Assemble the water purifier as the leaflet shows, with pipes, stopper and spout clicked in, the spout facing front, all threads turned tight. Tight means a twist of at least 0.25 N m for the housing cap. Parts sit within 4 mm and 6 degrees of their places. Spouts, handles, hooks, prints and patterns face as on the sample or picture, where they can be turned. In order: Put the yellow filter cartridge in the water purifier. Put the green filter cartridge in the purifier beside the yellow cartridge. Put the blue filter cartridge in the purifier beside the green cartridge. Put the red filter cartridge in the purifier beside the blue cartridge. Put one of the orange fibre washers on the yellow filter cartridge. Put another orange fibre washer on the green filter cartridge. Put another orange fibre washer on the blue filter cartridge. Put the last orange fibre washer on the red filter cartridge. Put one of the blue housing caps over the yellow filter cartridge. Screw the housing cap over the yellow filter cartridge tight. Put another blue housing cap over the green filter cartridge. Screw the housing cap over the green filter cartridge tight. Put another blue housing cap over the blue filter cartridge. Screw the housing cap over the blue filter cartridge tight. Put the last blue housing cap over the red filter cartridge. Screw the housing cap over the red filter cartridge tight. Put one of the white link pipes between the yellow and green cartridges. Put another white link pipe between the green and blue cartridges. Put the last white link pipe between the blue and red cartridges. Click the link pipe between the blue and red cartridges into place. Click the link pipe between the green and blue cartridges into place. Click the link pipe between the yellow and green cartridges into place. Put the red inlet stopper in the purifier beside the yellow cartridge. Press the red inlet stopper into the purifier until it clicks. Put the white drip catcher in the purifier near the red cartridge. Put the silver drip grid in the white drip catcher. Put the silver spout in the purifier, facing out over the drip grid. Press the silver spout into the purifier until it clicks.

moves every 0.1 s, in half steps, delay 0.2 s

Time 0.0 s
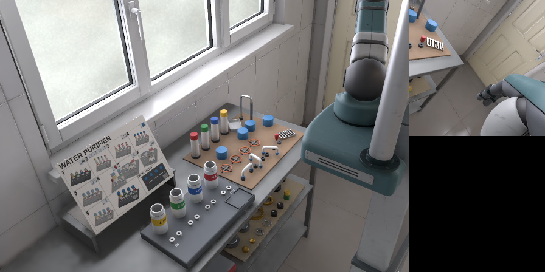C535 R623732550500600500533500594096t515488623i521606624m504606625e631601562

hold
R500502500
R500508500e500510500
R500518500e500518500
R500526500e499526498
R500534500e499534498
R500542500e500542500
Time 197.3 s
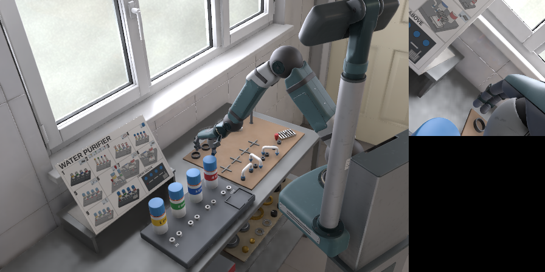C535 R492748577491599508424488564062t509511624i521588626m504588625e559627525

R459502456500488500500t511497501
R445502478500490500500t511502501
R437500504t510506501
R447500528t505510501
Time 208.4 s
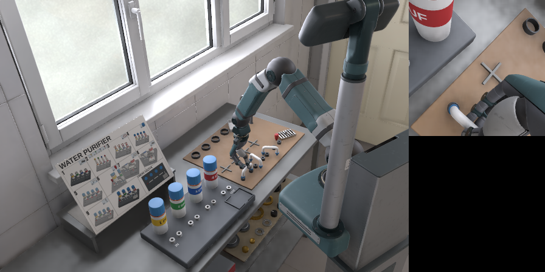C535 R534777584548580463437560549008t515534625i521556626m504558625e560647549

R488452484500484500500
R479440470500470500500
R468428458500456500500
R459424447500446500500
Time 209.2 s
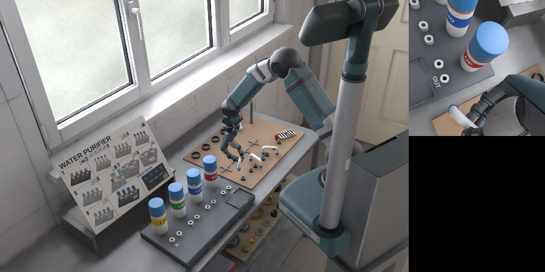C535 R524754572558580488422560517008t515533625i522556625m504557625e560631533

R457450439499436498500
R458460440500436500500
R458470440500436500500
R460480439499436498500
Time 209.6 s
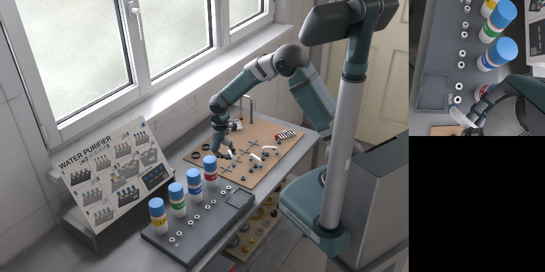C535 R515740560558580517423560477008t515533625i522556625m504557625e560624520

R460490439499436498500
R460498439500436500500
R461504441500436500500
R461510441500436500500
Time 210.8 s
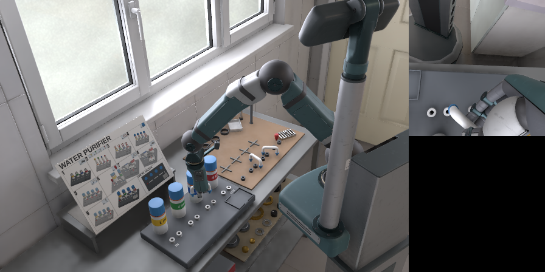C535 R486747523491580559512560421008t515533625i522556625m504557625e546629500

R460552448500442500500
R465544455500452500500
R474530468501466502500t502514495i498489496m501496498
R484520481501478502500
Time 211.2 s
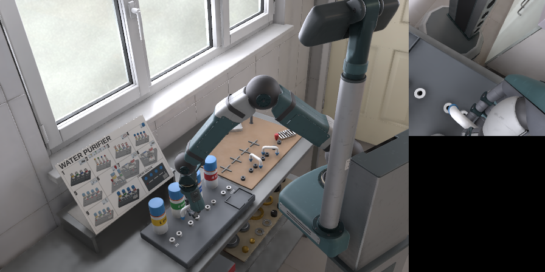C535 R474761508462580546551560438008t515533625i522556625m504557625e537637495

hold
R499502498500498500500
hold
hold
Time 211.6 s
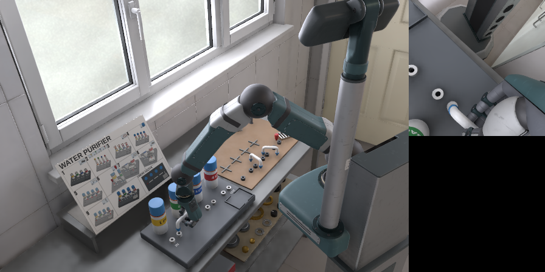C535 R470766503454580539561560449008t515533624i520556625m505557625e533641492

R503504501
R503510501500502500500
R500514500
R500514500500502500500
R502514499
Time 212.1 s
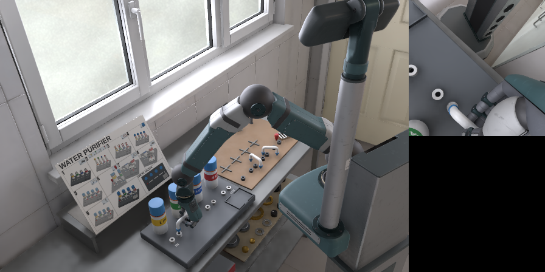C535 R470767503454580539561560448008t515533624i520556625m505557625e533642492

R500512500
R500510500
R500508500
hold
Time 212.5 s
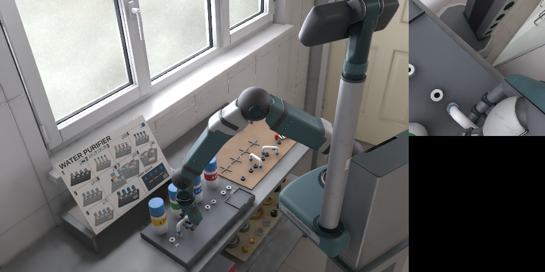C535 R470770503455580539561560448008t515533624i520556625m505557625e531644492

R500502500
hold
Rt502513496i500489496m500497499
Rt502510497i500492497m500498499
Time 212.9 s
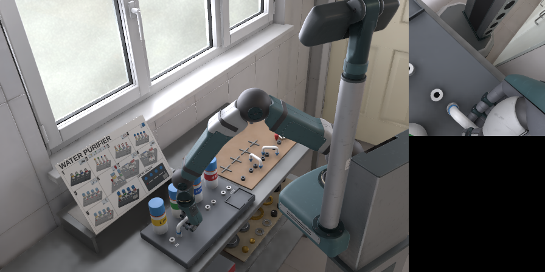C535 R470771503455580539560560448008t515533624i520556625m505557625e531645492

Rt501503499i500497499m500499500
Rt500499500i499501500m500501500
Rt500497500i499503500m500503500
Rt500495500i499505500m500505500
Rt500489500i500515499m500512500
Rt500493500i501512500m500510500
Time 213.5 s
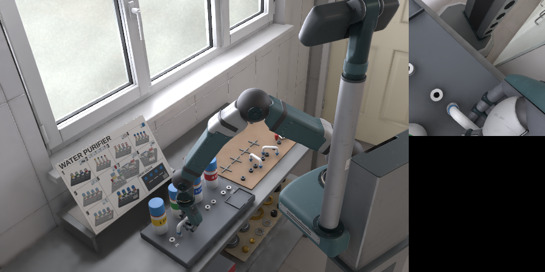C535 R470771503455580539560560448013t515531624i520558626m505559625e531645492

hold
Ri501501500
hold
hold
R502492499
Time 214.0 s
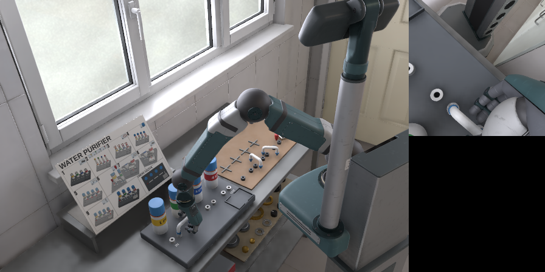C535 R470771503455580539560560448033t515523624i521570625m505570625e531645492

R504484498t500501500
R509476500
R515468504500504500500
R527470518500510500500
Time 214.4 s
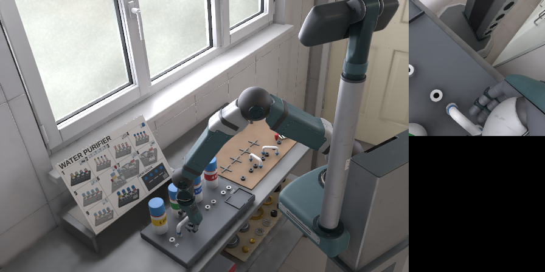C535 R470769503455580539561560448032t515523624i521570625m505570625e532643492

R534476534500518500500
R544486554500526500500
R554496570500534500500
R560500578500540500500
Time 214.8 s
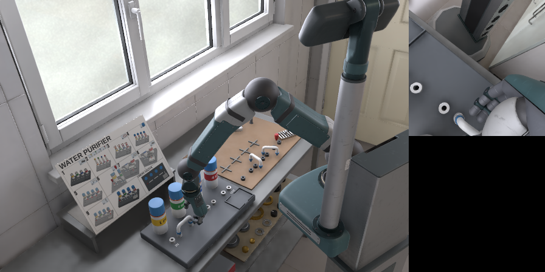C535 R477763508459580544555560442032t515523624i521570625m505570625e537637494

R561502580500540500500
R561504580500542500500
R560504582499544498500
R558504583499544498500
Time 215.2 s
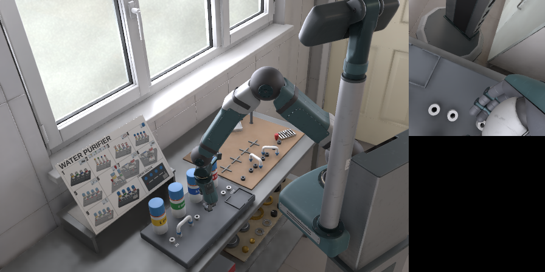C535 R490763526473580554535560429032t515523624i521570625m505570625e541633503

R560504582500544500500
R560504582500544500500
R557504581500544500500
R558504583500546500500
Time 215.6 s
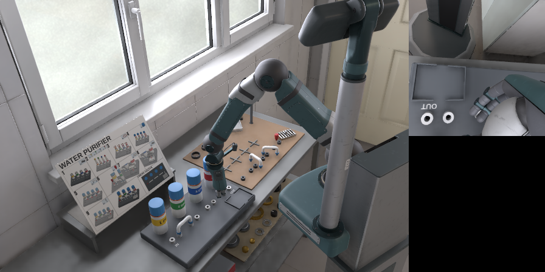C535 R504764545493580560510560421032t515523624i521570625m505570625e546632514

R558504583500546500500
R558504583500546500500
R558502583500546500500
R559502585500546500500
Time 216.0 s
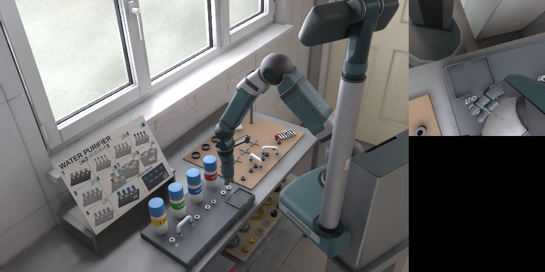C535 R518765563514580558482560422032t515523624i521570625m505570625e551633525

R559504585500546500500
R559504585500544500500
R556502584500542500500
R552502575501538502500
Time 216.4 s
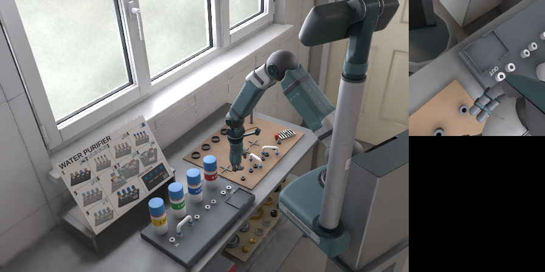C535 R531766582534580550456560433032t515523624i521570625m505570625e558636536

R544502563501532502500
R532502547500524500500
R518502529500514500500
R509500514
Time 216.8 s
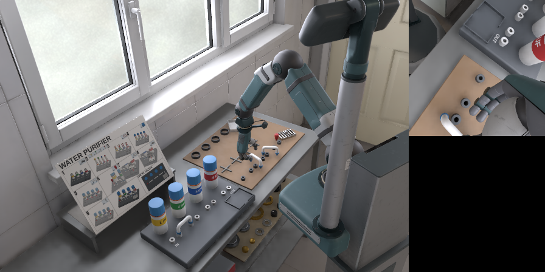C535 R543767597546580539439560448032t515523624i521570625m505570625e564640546

hold
hold
R499500498500500500500
R500502500
R501514502500502500500
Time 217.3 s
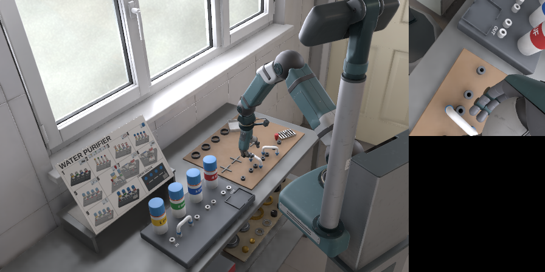C535 R544767599547580537437560450032t515523624i521570625m505570625e566641548

R504526503
R505538506500502500500
R507546505500504500500
R507538505
